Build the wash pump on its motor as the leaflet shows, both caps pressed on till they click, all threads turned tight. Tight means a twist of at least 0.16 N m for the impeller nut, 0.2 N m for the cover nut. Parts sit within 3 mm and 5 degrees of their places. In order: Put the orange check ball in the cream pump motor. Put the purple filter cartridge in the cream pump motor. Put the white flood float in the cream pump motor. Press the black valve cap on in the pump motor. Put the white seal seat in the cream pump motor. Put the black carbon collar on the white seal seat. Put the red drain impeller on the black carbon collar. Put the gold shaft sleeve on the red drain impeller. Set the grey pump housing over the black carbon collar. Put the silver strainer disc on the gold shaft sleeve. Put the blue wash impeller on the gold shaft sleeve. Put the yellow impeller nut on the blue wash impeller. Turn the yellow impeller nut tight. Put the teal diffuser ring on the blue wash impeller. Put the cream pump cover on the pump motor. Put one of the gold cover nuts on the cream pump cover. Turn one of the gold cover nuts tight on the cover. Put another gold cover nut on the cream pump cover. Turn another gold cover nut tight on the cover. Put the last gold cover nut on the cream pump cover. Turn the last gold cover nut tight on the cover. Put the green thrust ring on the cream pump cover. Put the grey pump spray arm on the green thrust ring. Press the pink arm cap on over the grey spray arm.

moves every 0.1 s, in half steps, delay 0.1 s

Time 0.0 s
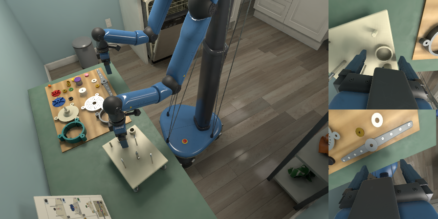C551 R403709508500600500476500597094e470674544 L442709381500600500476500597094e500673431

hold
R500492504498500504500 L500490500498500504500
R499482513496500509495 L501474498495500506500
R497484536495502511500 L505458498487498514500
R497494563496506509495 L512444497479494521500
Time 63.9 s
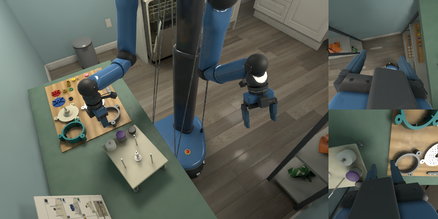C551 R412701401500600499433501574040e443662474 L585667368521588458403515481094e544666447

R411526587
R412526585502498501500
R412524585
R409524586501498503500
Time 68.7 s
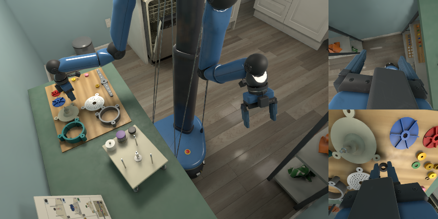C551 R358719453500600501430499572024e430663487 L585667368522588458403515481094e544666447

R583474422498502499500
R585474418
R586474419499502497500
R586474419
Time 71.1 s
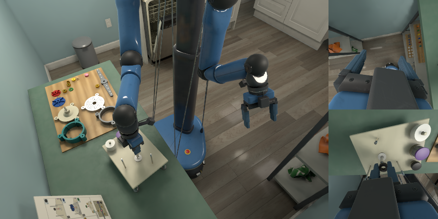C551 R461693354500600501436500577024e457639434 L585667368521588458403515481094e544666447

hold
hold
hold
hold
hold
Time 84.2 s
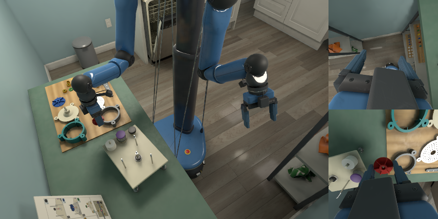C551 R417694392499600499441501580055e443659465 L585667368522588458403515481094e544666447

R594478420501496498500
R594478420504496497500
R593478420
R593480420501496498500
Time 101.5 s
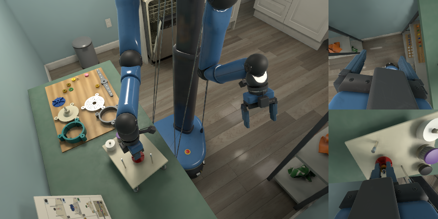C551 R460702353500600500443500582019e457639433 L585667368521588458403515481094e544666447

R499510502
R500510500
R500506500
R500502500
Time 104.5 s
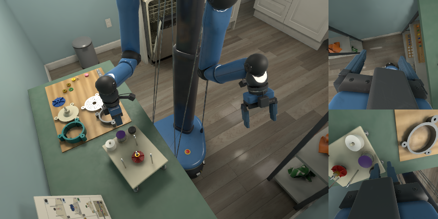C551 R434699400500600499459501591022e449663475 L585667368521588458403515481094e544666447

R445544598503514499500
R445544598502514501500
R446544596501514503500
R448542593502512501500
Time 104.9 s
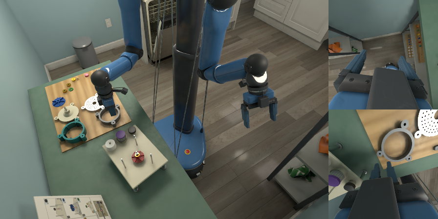C551 R420709424501600500471500596022e452666493 L585667368521588458403515481094e544666447

R451538587500510500500
R457532573499508502500
R467528557501506503500
R478524538
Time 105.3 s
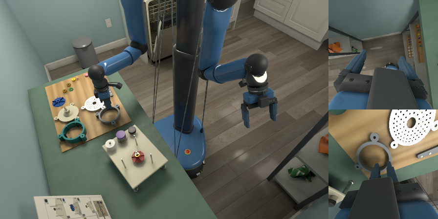C551 R412716438500600500476500597022e457666503 L585667368521588458403515481094e544666447

R488520521
R494510508
R499502502
hold
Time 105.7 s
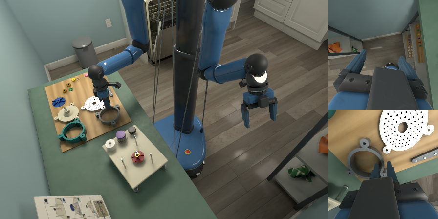C551 R411718441500600500476500597022e458666504 L585667368521588458403515481094e544666447

hold
hold
R499512497500502500500
R498524495
R497530496
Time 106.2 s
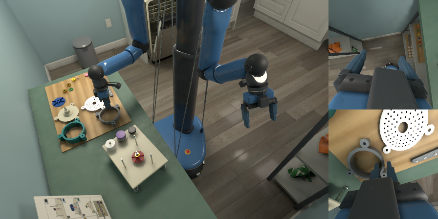C551 R410721440500600500477500597022e458666504 L585667368521588458403515481094e544666447

R498528499
R500526500
R502522501
R502512501
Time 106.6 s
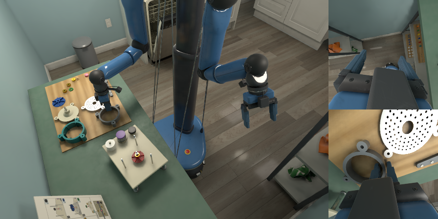C551 R410727440500600500477500597022e458666504 L585667368521588458403515481094e544666447

hold
R500500500
R500500500500500500478
hold
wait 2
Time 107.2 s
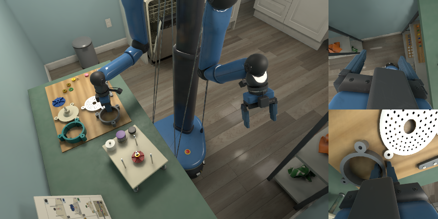C551 R410728440500600500477500597022e458666504 L585667368521588458403515481094e544666447

hold
hold
hold
hold
R501484498
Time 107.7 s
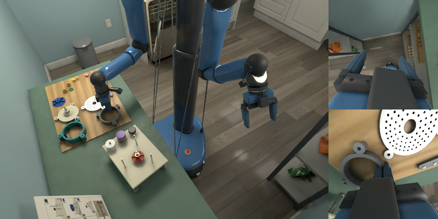C551 R410728440500600500476500597009e458666504 L585667368521588458403515481094e544666447

R502468496
R506458487500498500500
R511452476500494500500
R519444458498490499500
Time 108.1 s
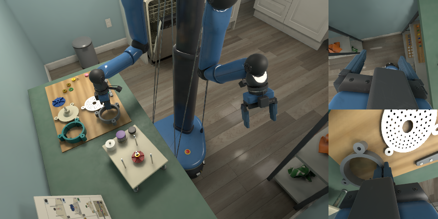C551 R411720438500600500475499597009e457666503 L585667368521588458403515481094e544666447

R529438443499484497500
R537430431501480498500
R540424424500478500500
R541426417492478503500
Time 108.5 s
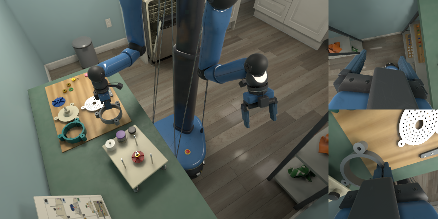C551 R418706425500600500463499593009e451666493 L585667368521588458403515481094e544666447

R541430413482480505500
R542436409480478504500
R546442407483476503500
R548452406488476501500
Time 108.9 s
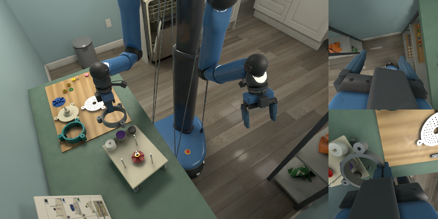C551 R427691405497599489448507585009e449664480 L585667368521588458403515481094e544666447

R550464402495478502500
R552478398502476501500
R553490401509472500500
R552496407514470498500
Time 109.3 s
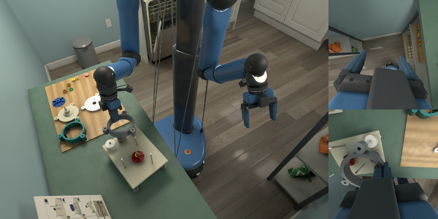C551 R440685381498599490431506572009e450658460 L585667368522588458403515481094e544666447

R548498416517472497500
R539498430514478498500
R531498444507484499500
R520504463503492499500
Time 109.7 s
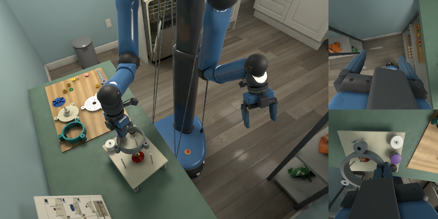C551 R448685366500600500420500560009e452647442 L585667368521588458403515481094e544666447

R509510480500496500500
hold
hold
R499500502
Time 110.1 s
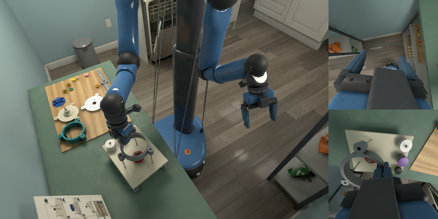C551 R450686362500600500418500558009e453645440 L585667368521588458403515481094e544666447

R500500500
hold
hold
hold
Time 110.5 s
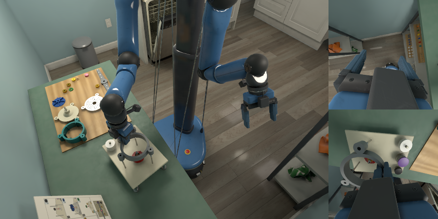C551 R450686362500600500418500558009e453645440 L585667368521588458403515481094e544666447

hold
R499502502500504500500
R501506503500506500500
R501508503498504499500
R500510500
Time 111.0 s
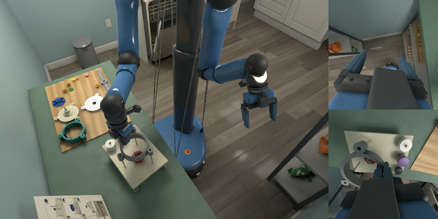C551 R450687362500600500420500560009e453645440 L585667368521588458403515481094e544666447

R500510500
R500510500
R500510500
R500508500
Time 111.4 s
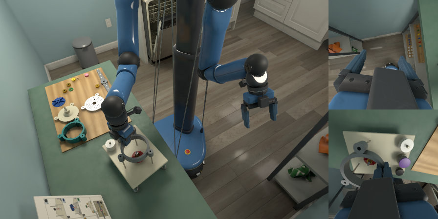C551 R450690362500600500420500560009e453646441 L585667368521588458403515481094e544666447

R500508500
R499510502
R499510502
R500508500
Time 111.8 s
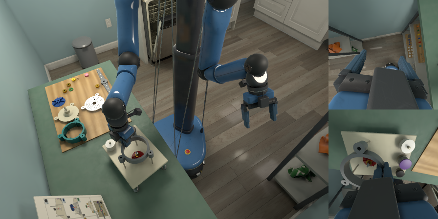C551 R450692362500600500420500560009e452646441 L585667368521588458403515481094e544666447

R502508501
R502508501
R500510500
R500510500
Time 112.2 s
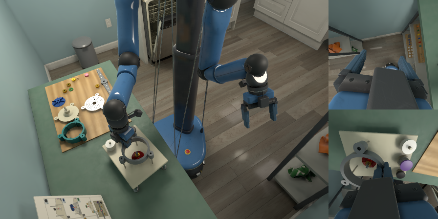C551 R450694362500600500420500560009e453646442 L585667368521588458403515481094e544666447

R500510500
R500510500
R500508500
R500508500
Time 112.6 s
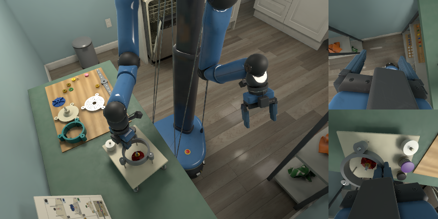C551 R450697362500600500420500560009e453647442 L585667368521588458403515481094e544666447

R499510502
R499510502
R500510500
R502510501
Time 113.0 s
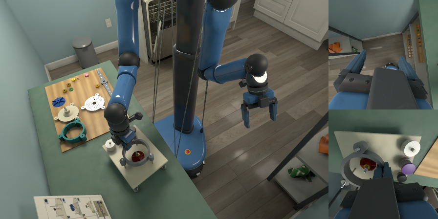C551 R450699362500600500420500560009e452647442 L585667368521588458403515481094e544666447

R502508501
R500508500
R500510500
R500510500
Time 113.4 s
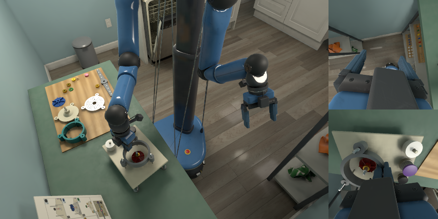C551 R450702362500600500420500560009e453647442 L585667368521588458403515481094e544666447

R500510500
R499508502
R499508502
R500510500
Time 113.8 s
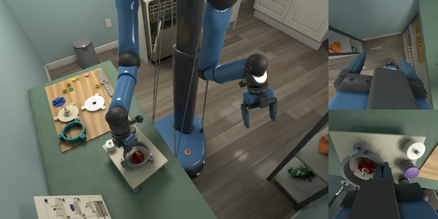C551 R450704362500600500420500560009e452647442 L585667368521588458403515481094e544666447

R500510500
R500508500
R502510501
R502510501
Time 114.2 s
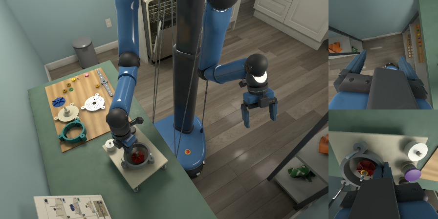C551 R450706362500600500420500560009e453647442 L585667368521588458403515481094e544666447

R500508500
R500508500
R500510500
R500510500
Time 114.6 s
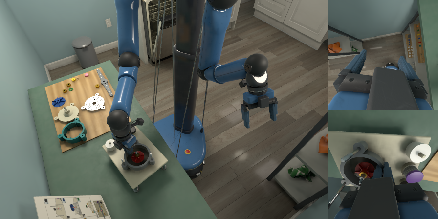C551 R450709362500600500420500560009e453647442 L585667368521588458403515481094e544666447

R500504500
hold
hold
R499502502500500500510
R500502500500500500508
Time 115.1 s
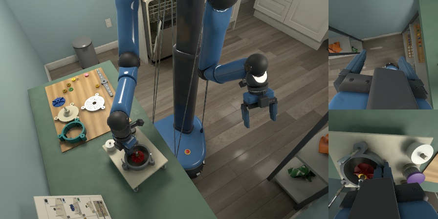C551 R450710362500600500420500560009e453647442 L585667368521588458403515481094e544666447

hold
R500500500
hold
hold
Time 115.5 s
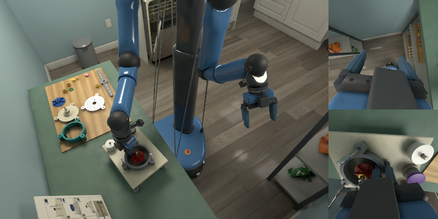C551 R450710362500600500420500560017e453647442 L585667368521588458403515481094e544666447

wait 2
R500482500
R499466502
R497458507500498500500
R490456517500492500500
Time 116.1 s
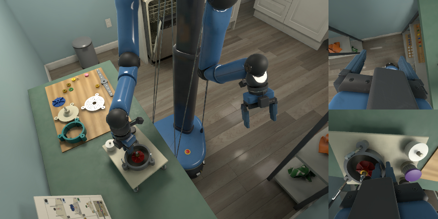C551 R450703363500600500419500559017e452647443 L585667368521588458403515481094e544666447

R474462541500480500500
R460474567502466501504
R449488586502452501500
R440498596500444500506
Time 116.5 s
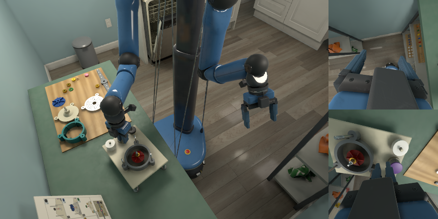C551 R442698376500600500408500538017e450655454 L585667368521588458403515481094e544666447

R438508599500446500500
R440516600502452501508
R440526600502450501500
R441534598502446501500
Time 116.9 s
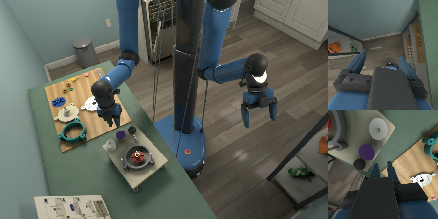C551 R427702400500600499400500495025e448663473 L585667368521588458403515481094e544666447

R442540596502442501500
R442542596502440501505
R441542594502438501500
R443542595500438500500
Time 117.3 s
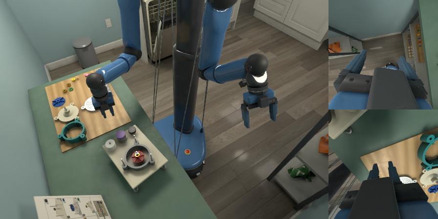C551 R416710419501600500410501456030e450666489 L585667368521588458403515481094e544666447

R444540591499444502500
R448536584501452503503
R456530570501462503500
R466526555502472501500
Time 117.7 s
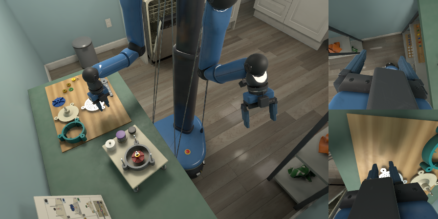C551 R404718438501600500434500425033e454666499 L585667368521588458403515481094e544666447

R479522536502484501500
R489518519
R495512506499498502500
hold
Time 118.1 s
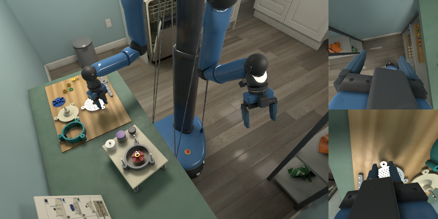C551 R402721442500600500438500421033e456666501 L585667368521588458403515481094e544666447

hold
hold
hold
R500512500
R500524500
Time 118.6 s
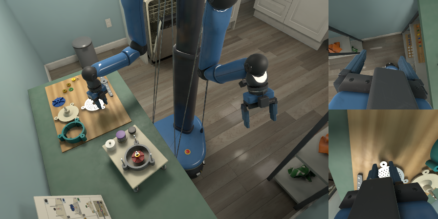C551 R402722442500600500438500421033e456666501 L585667368521588458403515481094e544666447

R501528503
R500524500
R500512500
R500502500
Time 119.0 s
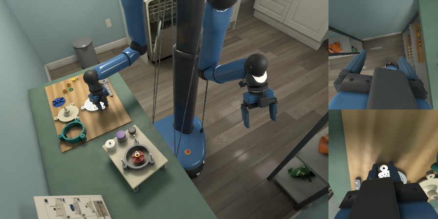C551 R402727442500600500438500421033e456666501 L585667368521588458403515481094e544666447

hold
R500500500502500501467
hold
hold
hold
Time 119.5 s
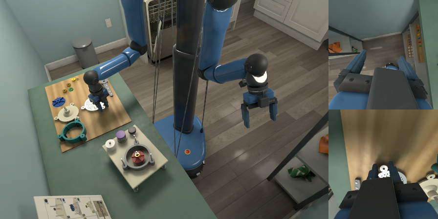C551 R402727442500600501438500421033e456666501 L585667368521588458403515481094e544666447

hold
hold
hold
hold
R501486498
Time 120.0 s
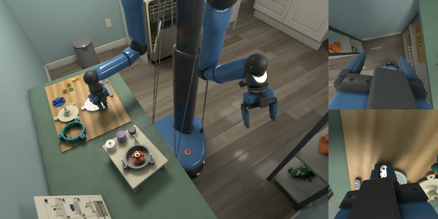C551 R402727442500600501438500421021e456666501 L585667368521588458403515481094e544666447

R504474495
R514470484
R525468470
R536466455500498500500
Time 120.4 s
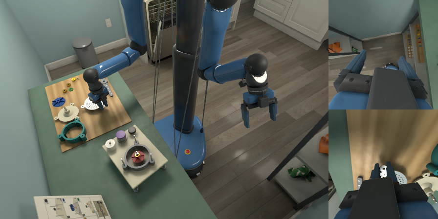C551 R406720437499600500438500421021e455666500 L585667368521588458403515481094e544666447

R547464442500496500500
R553462434501496498500
R557460430499496497500
R559458426498496499500
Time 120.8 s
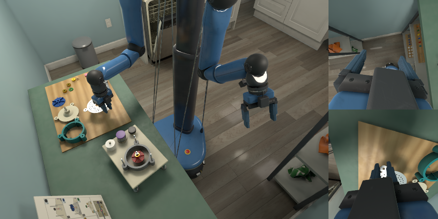C551 R418712423500600500441500420021e452666495 L585667368522588458403515481094e544666447

R561458427500496500500
R561458427500494500500
R561458427
R559458426499496497500
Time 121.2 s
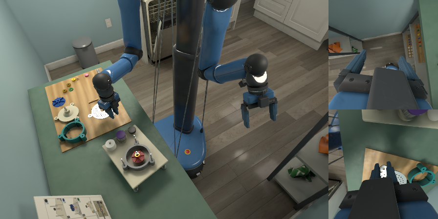C551 R430704408499600500443500418021e450665483 L585667368522588458403515481094e544666447

R559458426499494497500
R560458424496494500500
R560458424493496501500
R559458426493496501500
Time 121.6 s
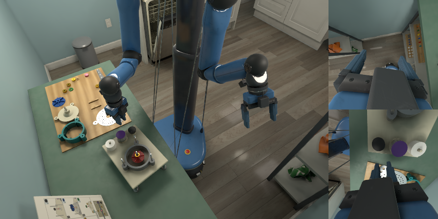C551 R443695391499600498446498416021e451661468 L585667368522588458403515481094e544666447

R561460427496496500500
R561462425498496499500
R561464425501496498500
R561466427504496500500
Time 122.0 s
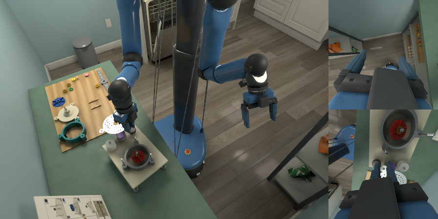C551 R456687375500600497449497414021e455654452 L585667368521588458403515481094e544666447

R561468427506496501500
R559470430504496500500
R555472435503496499500
R549476443500496500500
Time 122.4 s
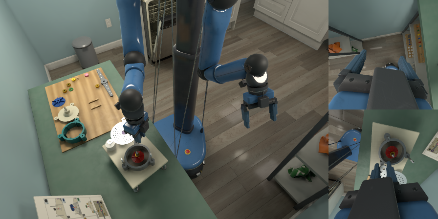C551 R469680359500600501452501412021e461641436 L585667368521588458403515481094e544666447

R541480451
R534484461498498499500
R526488468
R517496477
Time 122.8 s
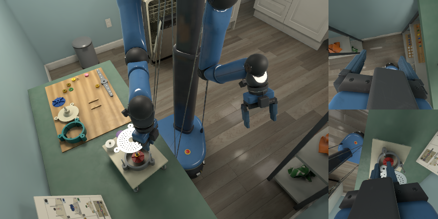C551 R477677350500600501453501412021e465631427 L585667368521588458403515481094e544666447

R510504487
hold
R500500500
hold
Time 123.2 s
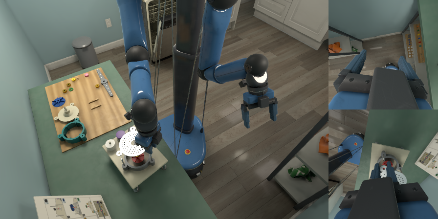C551 R478678348500600500453500412021e466629426 L585667368521588458403515481094e544666447

hold
R500504500 L500504500
R500516500e501516498 L500516500e500518500
R500530500e501532498 L500530500e501534498
R500534500e501538498 L500534500e502540496
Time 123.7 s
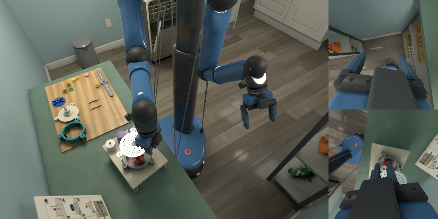C551 R478683348500600500453500412021e466633426 L585672368521588458403515481094e544670447

R500526500e501528498 L500526500e501530498
L500512500e501514498
hold
hold
